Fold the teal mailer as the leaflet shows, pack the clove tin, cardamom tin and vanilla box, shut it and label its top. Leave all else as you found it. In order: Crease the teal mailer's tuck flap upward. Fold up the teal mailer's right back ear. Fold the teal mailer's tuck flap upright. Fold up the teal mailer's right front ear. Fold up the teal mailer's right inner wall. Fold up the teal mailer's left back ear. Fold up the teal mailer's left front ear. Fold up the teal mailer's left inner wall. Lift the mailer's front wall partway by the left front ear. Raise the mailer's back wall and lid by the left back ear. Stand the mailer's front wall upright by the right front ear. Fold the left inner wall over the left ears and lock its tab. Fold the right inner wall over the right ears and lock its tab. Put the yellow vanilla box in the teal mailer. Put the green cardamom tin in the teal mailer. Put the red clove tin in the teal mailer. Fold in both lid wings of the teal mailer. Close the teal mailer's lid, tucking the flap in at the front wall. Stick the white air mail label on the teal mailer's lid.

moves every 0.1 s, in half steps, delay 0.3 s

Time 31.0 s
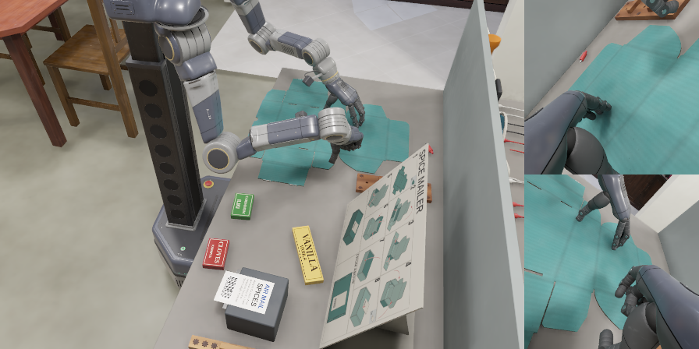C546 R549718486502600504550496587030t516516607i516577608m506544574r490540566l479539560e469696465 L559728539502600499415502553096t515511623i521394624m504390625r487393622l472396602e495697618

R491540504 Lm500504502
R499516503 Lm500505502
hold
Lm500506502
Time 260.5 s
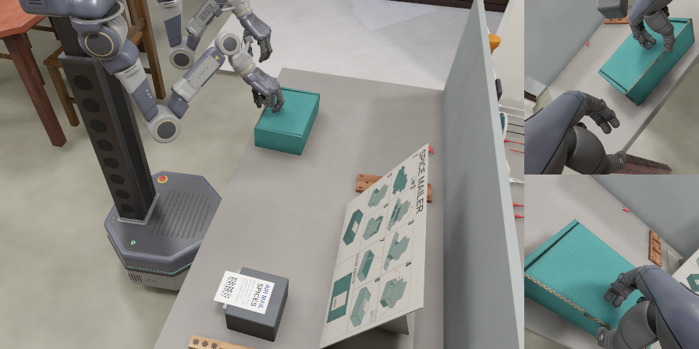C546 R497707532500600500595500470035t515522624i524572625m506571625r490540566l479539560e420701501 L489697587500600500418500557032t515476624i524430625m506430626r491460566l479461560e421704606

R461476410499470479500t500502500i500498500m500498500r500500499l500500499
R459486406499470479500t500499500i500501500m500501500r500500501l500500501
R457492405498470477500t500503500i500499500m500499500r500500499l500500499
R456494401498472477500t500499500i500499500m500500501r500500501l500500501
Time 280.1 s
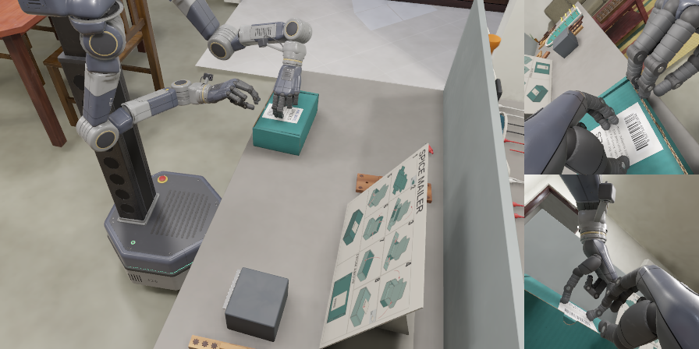C546 R487704530584548473545412485017t515531624i524563625m507563625r490540566l478539560e375701493 L509709530500600501529499596044t515483625i524424625m507424625r491460566l479461560e462686592

L477522506
L494526502
L500520500
L501516502500500500500
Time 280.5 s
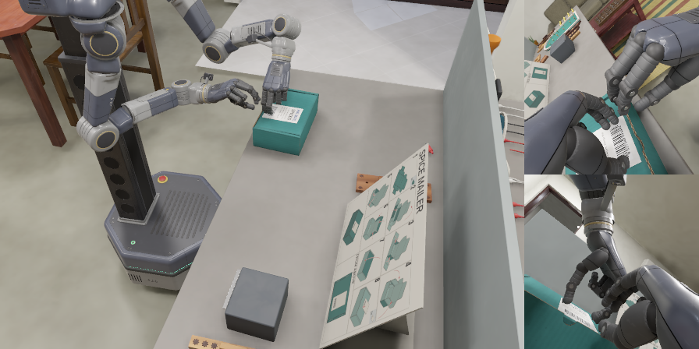C546 R487704531584547473545412485017t515531624i524563625m507563625r490540566l478539560e375701493 L500708532500600500529500596044t515483625i524424625m507424625r491460566l479461560e456691594

Lm499500501
Lt499499500
hold
R500498500t500495500i500505500m500505500e494500506 L501512502t499499499
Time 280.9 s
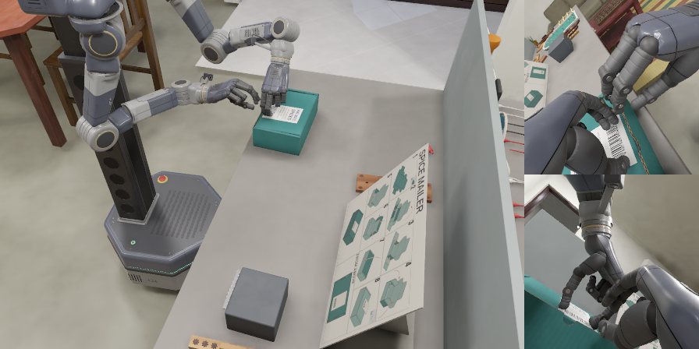C546 R486704530584548473545412485017t515531624i524563625m507563625r490540566l478539560e375701493 L500710532501600500529500596044t516483625i524424625m507424625r491460566l479461560e455692595

R495492493t500487500i500513500m500513500 L501494502
R488486483t500486500i500514500m500514500 L499470504t498499499
R483482476 L503440520500494500500t499500500
R478476474 L506428540500486500500t500500501
R476472470 L510440562500478500500
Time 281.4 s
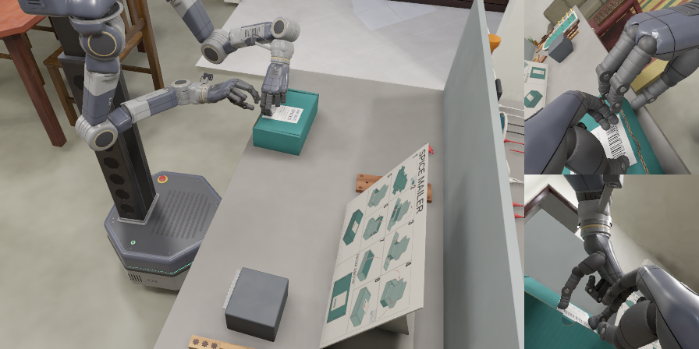C546 R486703530584548472545412485027t515526624i524568626m507568625r490540566l478539560e374701494 L500709533500600500529500596043t515482624i524424625m506424625r491460566l479461560e455692595

R476472468 L512460581500474500500t501500500
R477472466 L516474590500472500500
R477470466 L516478592501472502500
R478472468 L518480589501472502500e500502551
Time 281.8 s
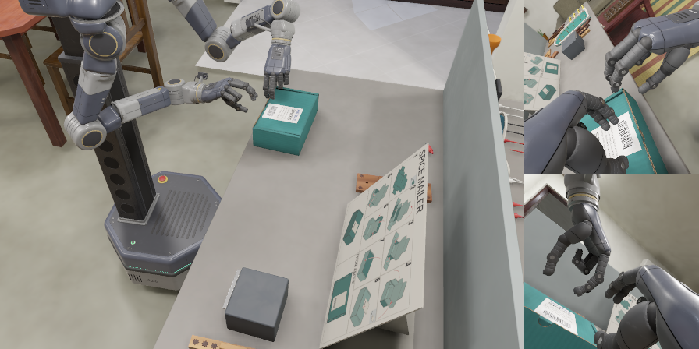C546 R482699524584548473545412485046t515516624i524577626m507578625r490540566l478539560e366698492 L502696541500600500519500598043t514482624i524424625m506424626r491460566l479461560e458690596

R479476471 L516482586500472500500e501500568
R483480476 L512486574500476500500e498498560
R485484482 L507490555500482500500e498496541
R491492488 L504494528e499496522
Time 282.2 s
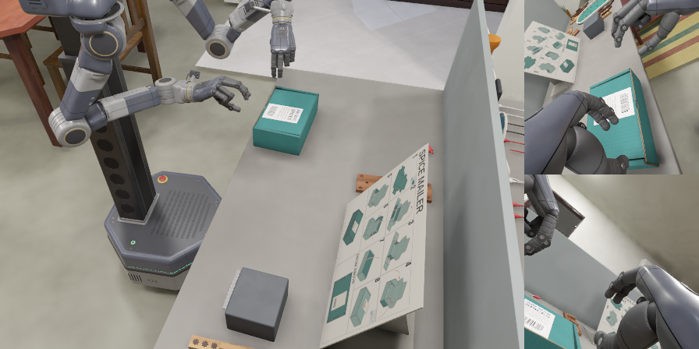C546 R478692516584548473545412485047t515516624i524577626m507578625r490540566l478539560e358693489 L506691561500600500497500600043t515482624i524424625m506424626r491460566l479461560e457691605

R496498495 L500498506502498499500
hold
hold
hold
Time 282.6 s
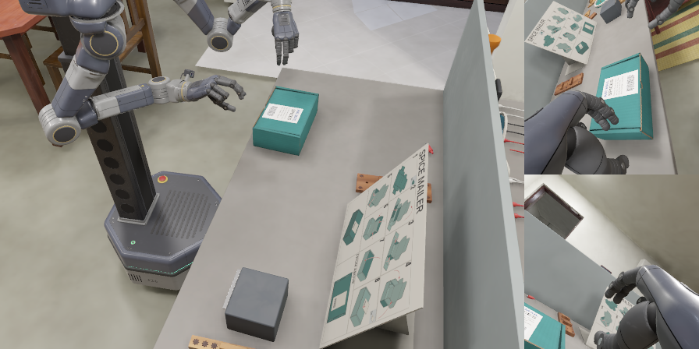C546 R475689512584548473545412485047t515516624i524577626m507578625r490540566l478539560e353689487 L508689573500600499484501599043t515482624i524424625m506424626r491460566l479461560e456691614

L498498501
hold
R496500501
hold
R498500501
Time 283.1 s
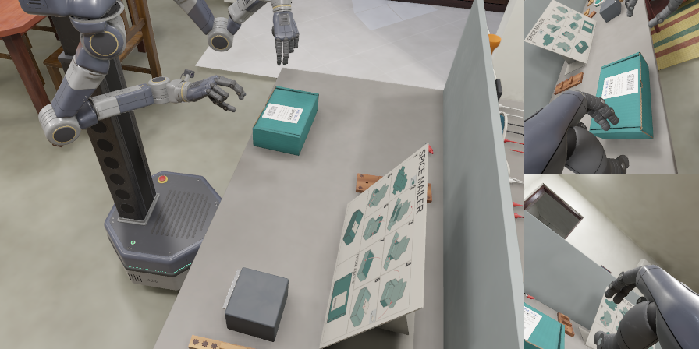C546 R475689512584548473545412485047t515516624i524577626m507578625r490540566l478539560e353689487 L508689573500600500484500599043t515482624i524424625m506424626r491460566l479461560e456691614

hold
hold
hold
hold
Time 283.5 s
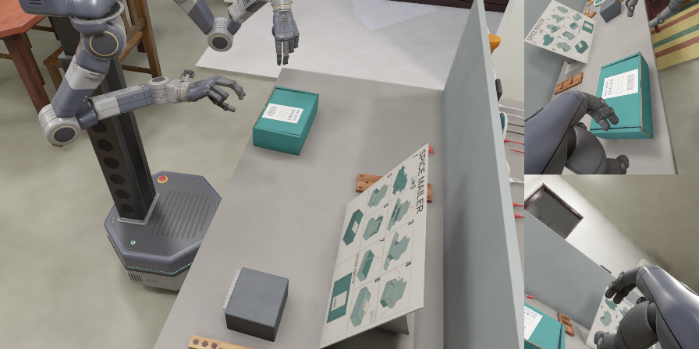C546 R475689512584548473545412485047t515516624i524577626m507578625r490540566l478539560e353689487 L508689573500600500484500599043t515482624i524424625m506424626r491460566l479461560e456691614

hold
hold
hold
hold
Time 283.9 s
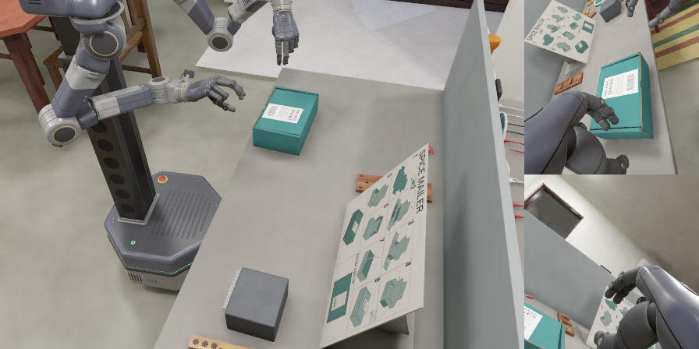C546 R475689512584548473545412485047t515516624i524577626m507578625r490540566l478539560e354689487 L508689573500600500484500599043t515482624i524424625m506424626r491460566l479461560e456691614

done
